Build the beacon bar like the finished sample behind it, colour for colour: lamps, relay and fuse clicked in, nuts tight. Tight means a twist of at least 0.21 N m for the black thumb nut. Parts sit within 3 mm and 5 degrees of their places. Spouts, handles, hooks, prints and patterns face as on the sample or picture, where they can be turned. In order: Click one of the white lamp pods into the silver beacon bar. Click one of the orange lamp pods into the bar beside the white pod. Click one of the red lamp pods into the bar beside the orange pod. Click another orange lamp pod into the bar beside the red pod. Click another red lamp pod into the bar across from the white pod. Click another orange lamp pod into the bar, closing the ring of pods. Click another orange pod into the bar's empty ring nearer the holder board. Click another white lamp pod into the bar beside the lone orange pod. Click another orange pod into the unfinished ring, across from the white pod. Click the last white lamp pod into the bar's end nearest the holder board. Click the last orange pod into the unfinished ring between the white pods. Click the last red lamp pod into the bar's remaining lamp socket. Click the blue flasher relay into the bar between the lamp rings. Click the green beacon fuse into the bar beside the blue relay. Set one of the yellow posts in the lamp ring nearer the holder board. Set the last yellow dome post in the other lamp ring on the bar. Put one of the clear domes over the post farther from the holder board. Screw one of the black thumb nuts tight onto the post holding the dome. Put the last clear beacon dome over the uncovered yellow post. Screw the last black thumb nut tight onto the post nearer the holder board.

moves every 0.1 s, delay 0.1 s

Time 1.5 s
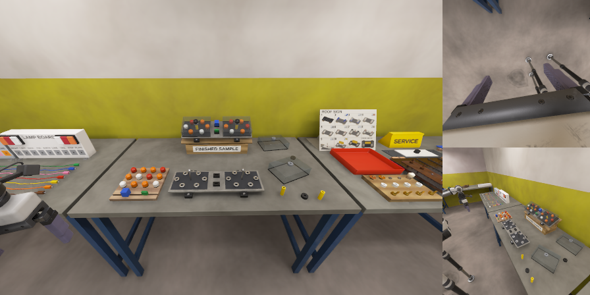C532 R405590292500600500596499529110e426553206

hold
B502502498
B507507494
B515514488
B524522482
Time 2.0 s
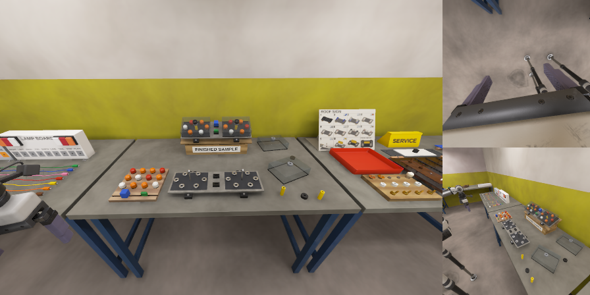C532 R405589292500600500596500529110e426553206

B532529476
B537534471
B542537467
B545540465
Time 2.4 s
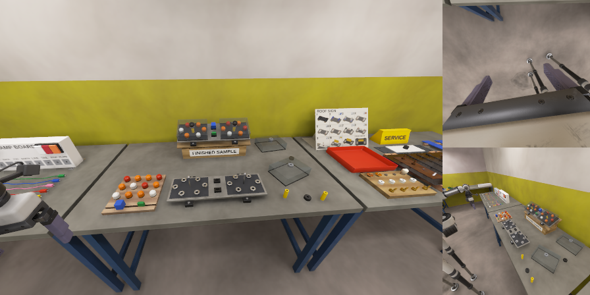C532 R405590292500600500596499529110e428553204

B546541464
B546541464
B544539465
B541537468
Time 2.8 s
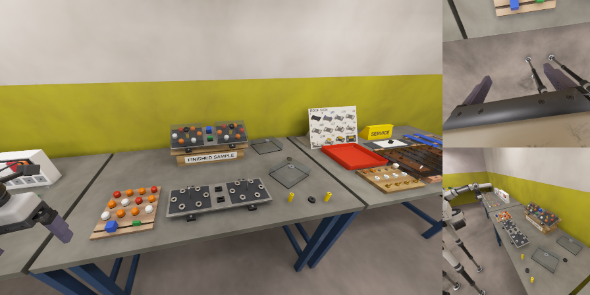C532 R405590292501600500596499529110e428553204

B536533472
B531528476
B524521481
B516514487
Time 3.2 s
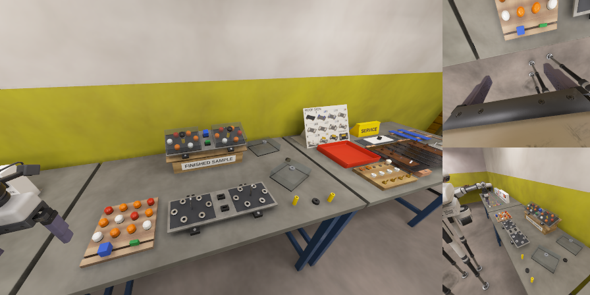C532 R405590292501600500596499529110e427553205

B507507494
hold
hold
hold
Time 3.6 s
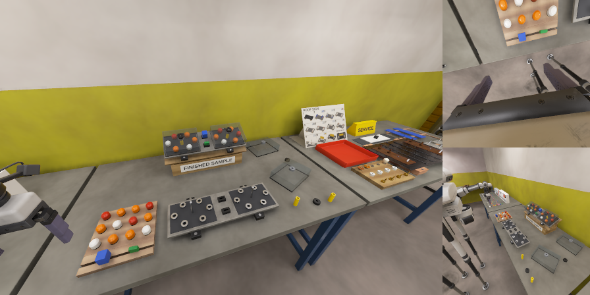C532 R405590292501600500596499529110e425553206

hold
hold
hold
R504505505500497500460
R509512512500493500460
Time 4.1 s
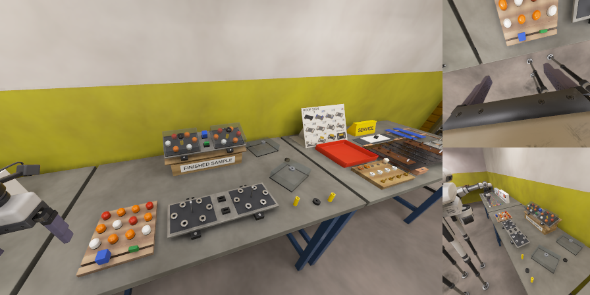C532 R405590292500600500596499529110e426553206

R516522521500489500460
R521528528500485500500e493497517
R525533532500483500460e491496522
R526534534500483501460e485508526
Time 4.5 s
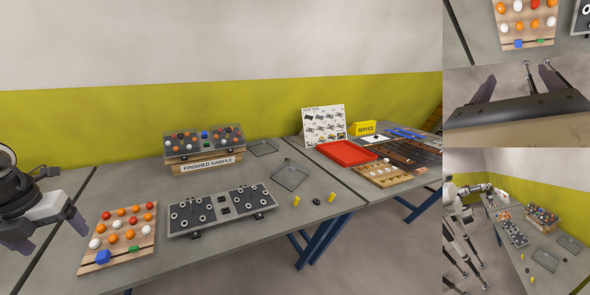C532 R411597299501600500591499542083e423552211

R527535534500483501500e481517529
R527535534501483500500
R526535534501483500500
R526535533501483500500
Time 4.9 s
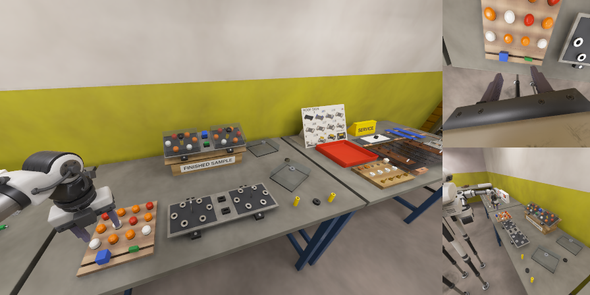C532 R421612313500600500578500563052e417556222

R525535532500483500500e491504537
R523534529500484500500e493505536
R517528522500487500500e495505528
R510521514501491500500e497506517
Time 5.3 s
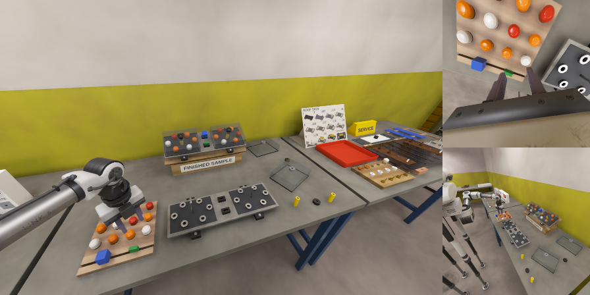C532 R432626325500600499561501579043e413558237

R504511506
hold
hold
R500499500
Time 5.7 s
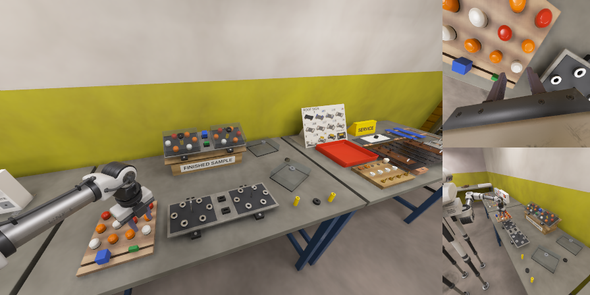C532 R434631329500600500555500584043e412560242

hold
R500505500
R500513500
R501521500
R501523500
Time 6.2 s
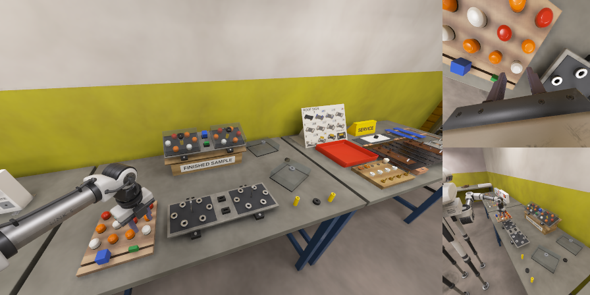C532 R434633329500600500555500584043e412561242

R501520500
R500515500
R500510500
hold
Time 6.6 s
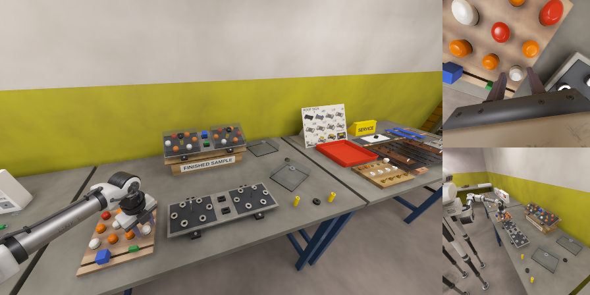C532 R435641329500600500555500584043e411565243

hold
hold
R500500500500500500476
hold
hold
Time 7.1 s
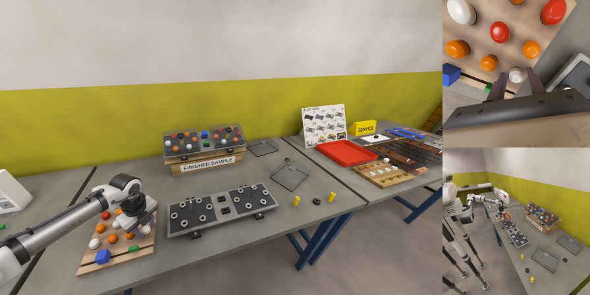C532 R435642329500600500555500584043e411566243

hold
hold
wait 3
R500490500500500500490e502492500
R502478501e503486499
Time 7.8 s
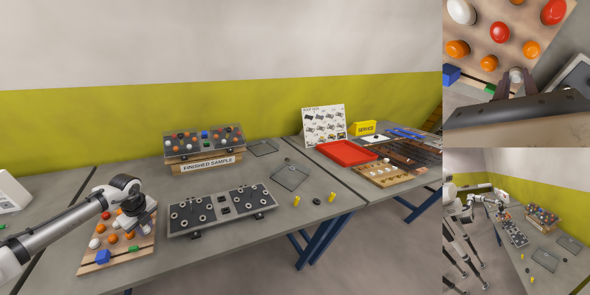C532 R435642329500600500555500584026e411566243

R507465502e505481500
R516458504e506479503
R528458507e506480511
R540464509e501495520
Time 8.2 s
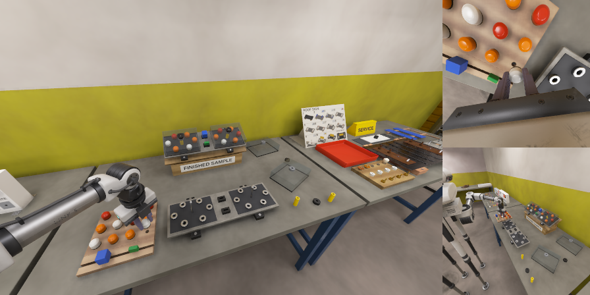C532 R437630330500600500555500584026e413559243

R549474512
R555482513
R558489514e505498543
R559494514e505506547
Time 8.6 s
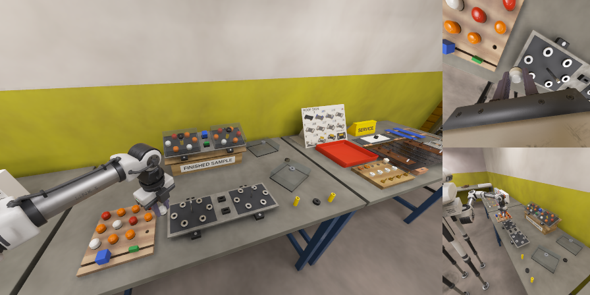C532 R456619334499600500555500584026e414556254

R559498515
R559500515
R559502514
R559504514501500499500e519509553
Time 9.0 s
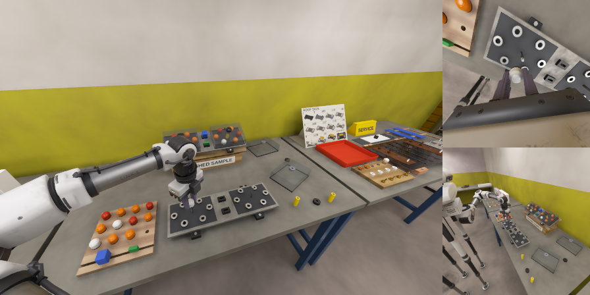C532 R480617340499600500555501584026e418556274

R558505514e523511553
R559506514
R558506514
R558507514
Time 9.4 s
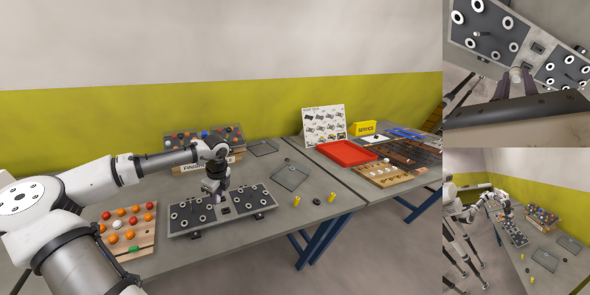C532 R503619345500600500555500584026e428558296

R556510514e540498542
R553513512
R540514509
R526514506
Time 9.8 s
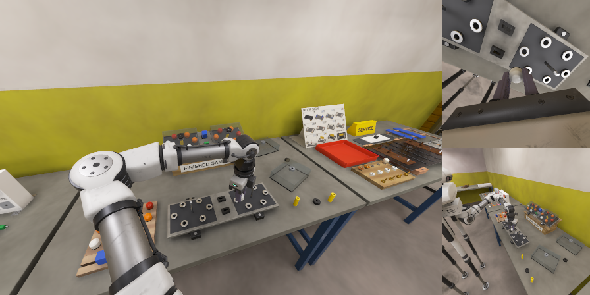C532 R526623350500600500555500584026e444558313

R511509504
hold
R500500500
hold
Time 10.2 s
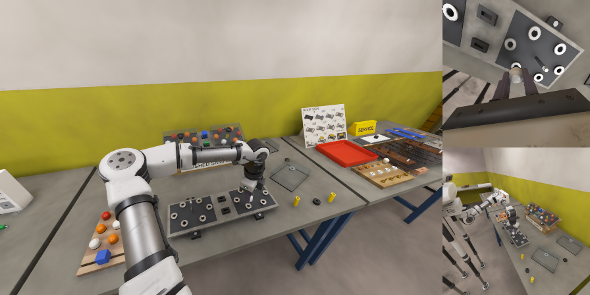C532 R533627352500600500555500584026e449561318

hold
R501507499
R501513498
R501515498
R501511499
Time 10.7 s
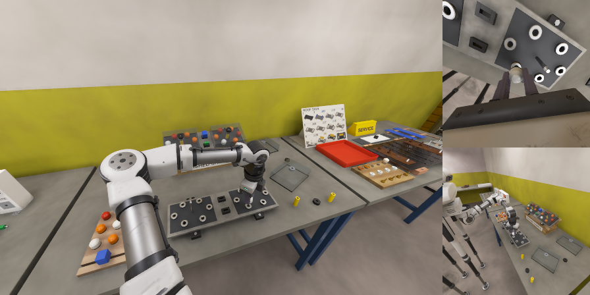C532 R533629352500600500555500584026e449562319

R500508500
R500507500
R500508500
R500509500e501501501
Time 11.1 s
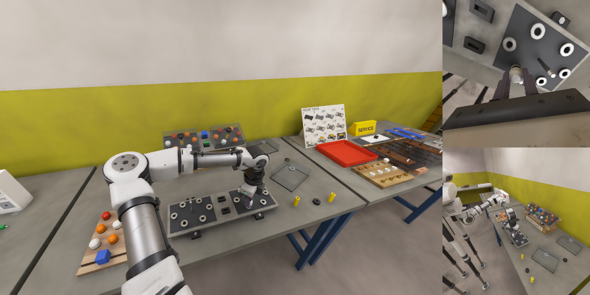C532 R533633352500600500555500584026e449564320

R500507500
hold
hold
R500503500
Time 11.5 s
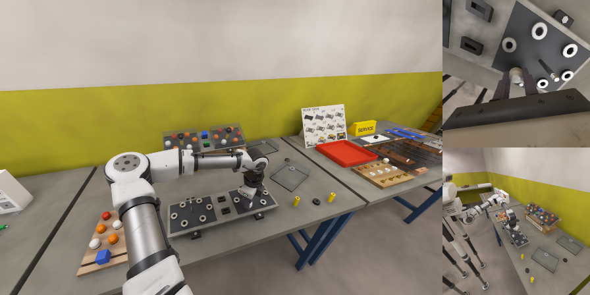C532 R533635352500600500555500584026e449564320

R500505500
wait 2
R500507500
R500509500
hold
R500509500499500500500
hold
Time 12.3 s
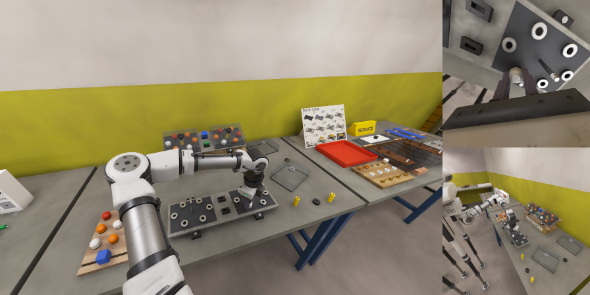C532 R533636352500600501555499584026e449565320

hold
R500512500
R500514500
R500516500
R500518500
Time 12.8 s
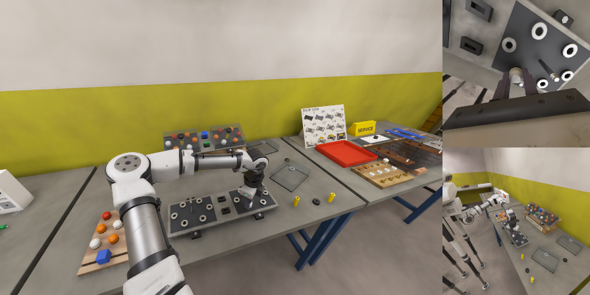C532 R533636352500600500555500584026e449565321

R500518500
hold
hold
R500509500
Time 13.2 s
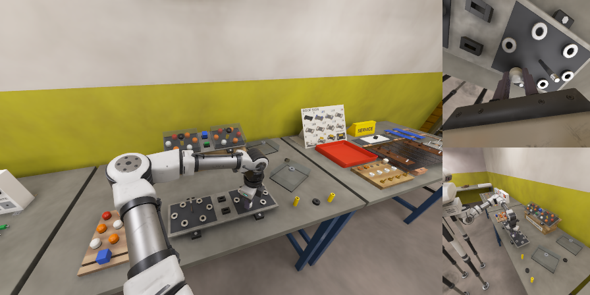C532 R533636353500600500555500584026e450565321

R500501500
R500499500
hold
hold
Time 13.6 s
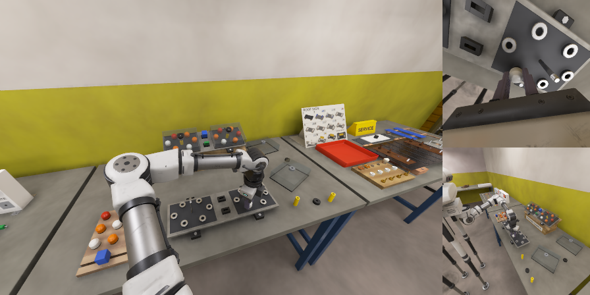C532 R533635352500600500555500584026e449565320

R500499500499500500516
hold
R500500500
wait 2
R500500500500500500500
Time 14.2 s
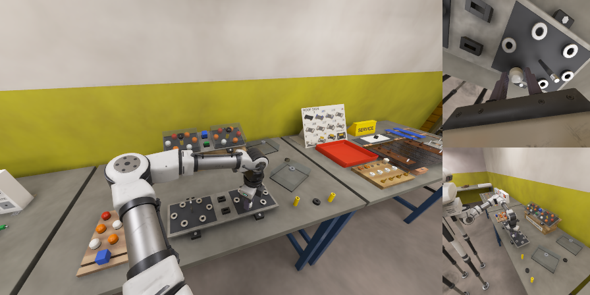C532 R533636352500600500555500584042e449565320

hold
hold
R500492500
R499482499e500488496
R491472499e494483490
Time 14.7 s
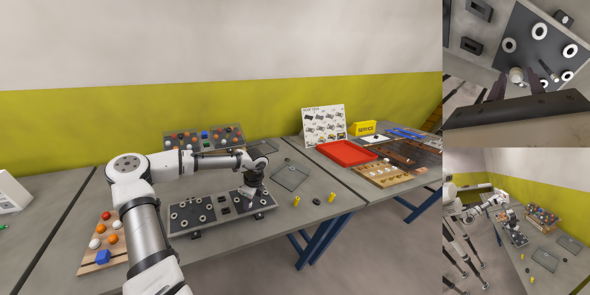C532 R533635352500600500555500584042e449565320

R481468498
R467470497
R455477495
R447485495e464496463
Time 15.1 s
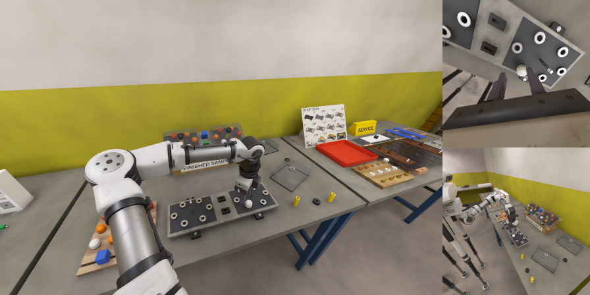C532 R526623351500600500555500584042e444559314

R445490494e465498461
R445493495e468501461
R444495495e470505460
R444498495e473506460
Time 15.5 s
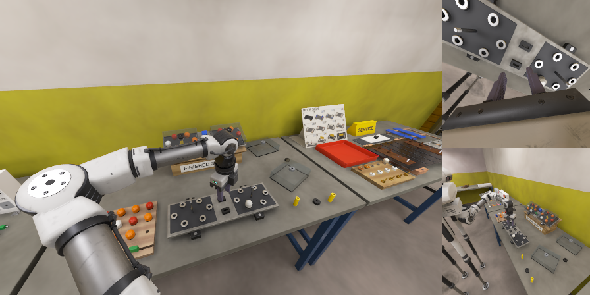C532 R505618349500600500555500584042e429558298

R444499495e476507460
R444500495e479507461
R444500495e482508462
R444501494e484509463
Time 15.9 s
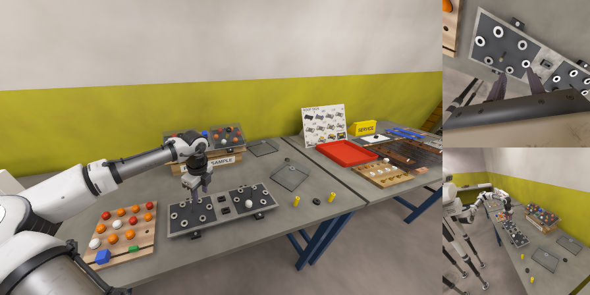C532 R482617347501600500555500584042e419561282

R444503494e487509465
R444505494e489509467
R444507495e491510470
R445510495e493511474
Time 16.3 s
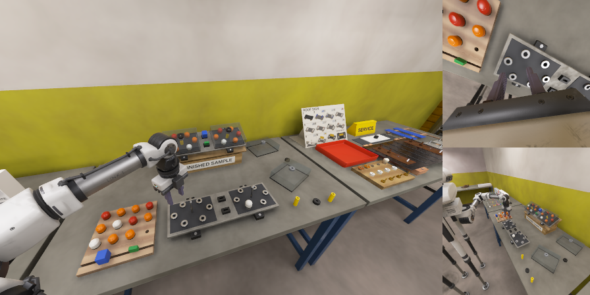C532 R459618345501600500555500584042e413565267

R447514495e494512476
R452520495e495513480
R459525496
R473525498
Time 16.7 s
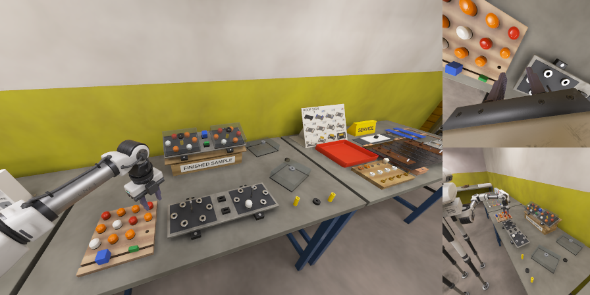C532 R438623343501600500555499584042e410570257

R486522499
R496513500
hold
hold
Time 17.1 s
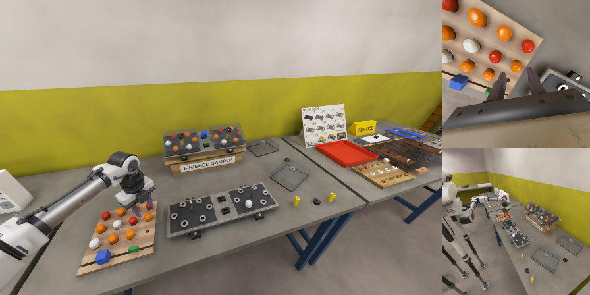C532 R430632342501600500555499584042e409575254

hold
hold
R500508500
R500516499
R501522499499500500500
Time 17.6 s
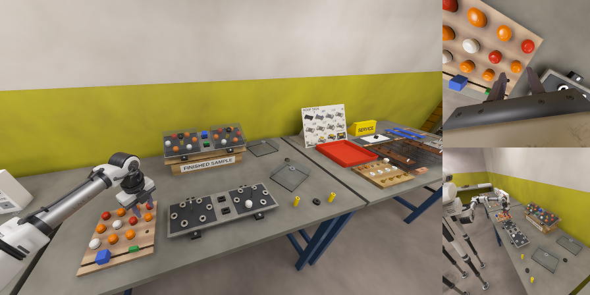C532 R430633342500600500555500584042e409576254

R500521500e500507503
R500518500
R500513500
hold
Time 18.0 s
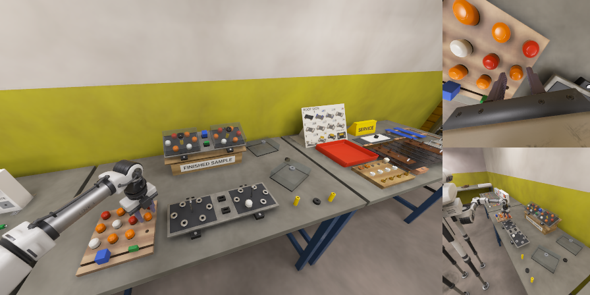C532 R431640342500600499555500584042e409578254

R500502500
hold
R500500500500500500477
hold
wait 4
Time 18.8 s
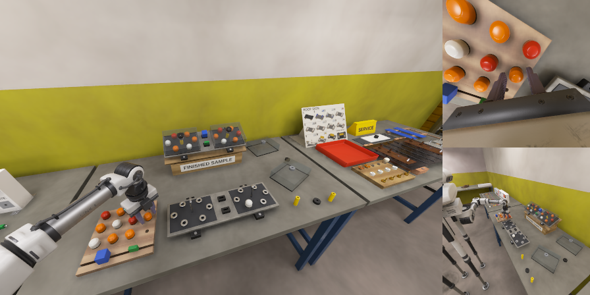C532 R431642342500600500555500584042e409579255

hold
hold
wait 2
R500490500500500500490
R501479500
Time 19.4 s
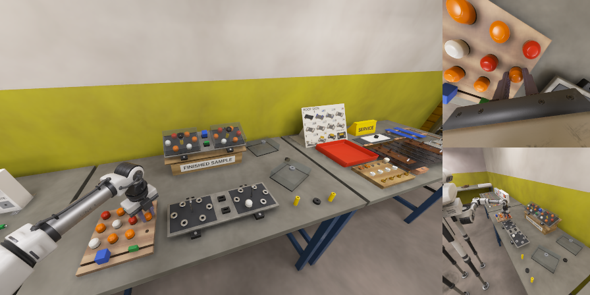C532 R431642342500600500555500584027e409579255

R505463501
R511454502e503475504
R522451503e504472507
R532456504500500500500e506473514
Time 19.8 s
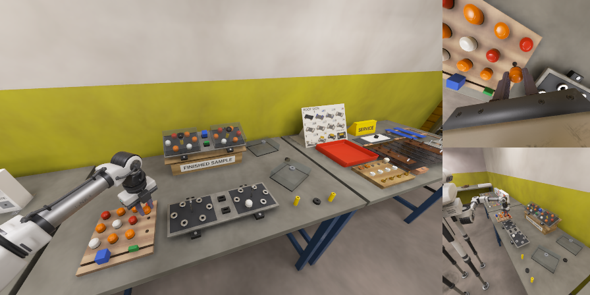C532 R433629343500600500555500584026e410573255

R544466505e507479520
R551475507e508482525
R556485507e509486529
R558492508e510489532
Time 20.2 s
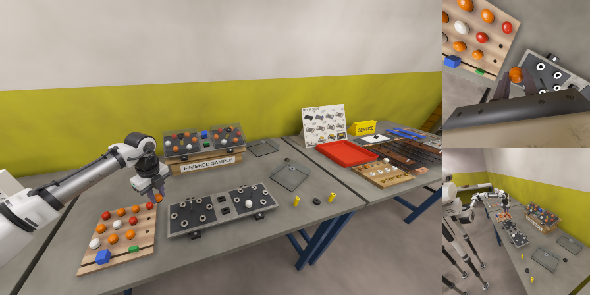C532 R449615344500600500555501584026e412564262

R559498508e512491535
R559502507e514492537
R559505507e516494539
R559507507e519495541
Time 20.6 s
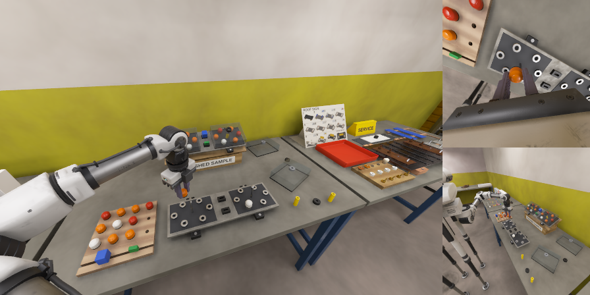C532 R472613347500600499555501584026e417560276

R559509508e522496542
R559509508e525496542
R559509507
R558508507
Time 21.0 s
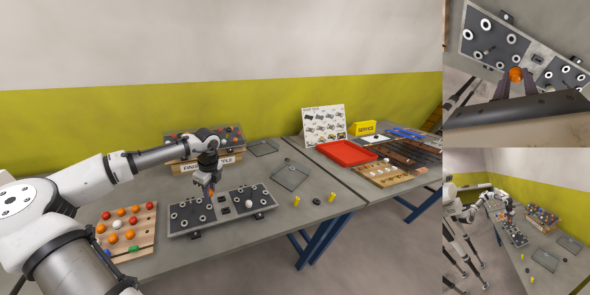C532 R496617350500600499555501584026e426558293

R558509507
R558509508e538499539
R559510508501500500500e541498537
R558510507e543500534
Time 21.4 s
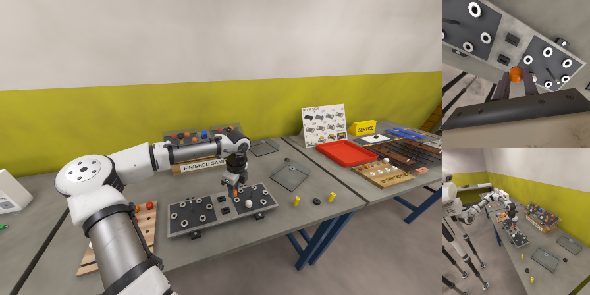C532 R520620353500600499555501584026e440558310

R557511506e544504532
R553511507e543506528
R542511506e535506521
R528511504
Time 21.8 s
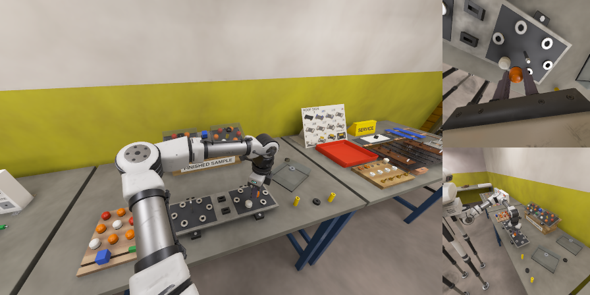C532 R542625356499600499555501584026e458559324

R514506501
hold
R500500500
hold
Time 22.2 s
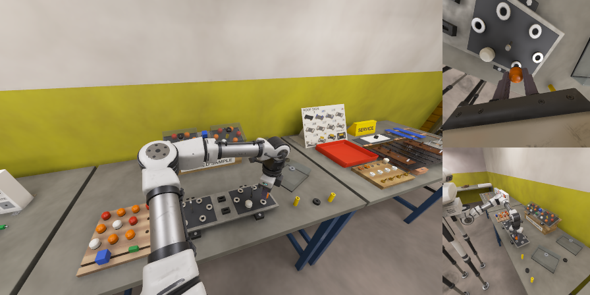C532 R550627356499600500555500584026e465561327

hold
R499506500
R499512500
R500515500
R500512501
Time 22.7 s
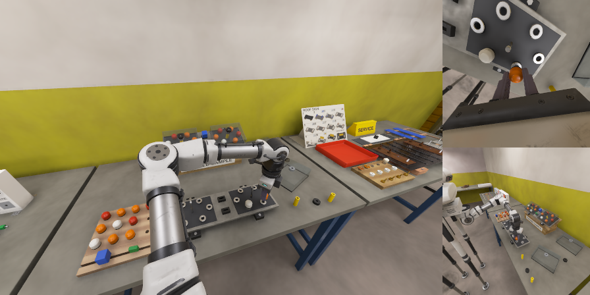C532 R550630357499600500555501584026e465562328

R500510500
R500510500
R500514500
R500517500e502505502
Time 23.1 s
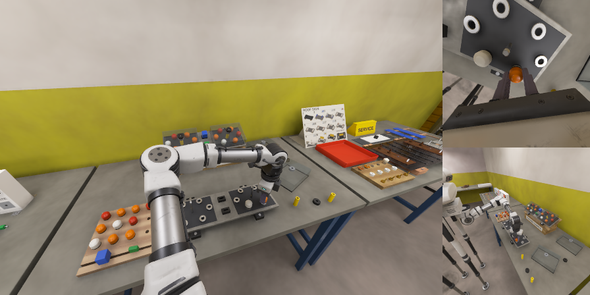C532 R550634357500600500555500584026e465564328

R499517500
R499518500500500500500
R499511500
R499501500
